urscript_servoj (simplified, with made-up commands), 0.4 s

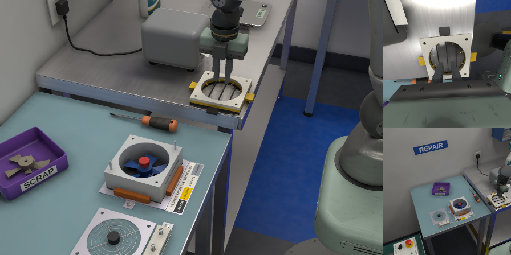R joints -3 8 -14 119 3 53 77, 436 -73 910, 0 0 -100, -100 1 0, 18. Torso joints 397. Base. Camera 191 894 1586, 24 -72 -65, -95 -32 0
servoj([-0.0472, 0.1464, -0.2525, 2.0715, 0.0518, 0.9277, 1.3435])
rq_move(213)
set_torso([0.397])
set_base([0.000, 0.000, 0.0000])

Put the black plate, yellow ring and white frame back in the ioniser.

servoj([-0.0464, 0.1627, -0.2525, 2.0805, 0.0540, 0.9040, 1.3436])
set_base([0.000, 0.000, -0.0001])
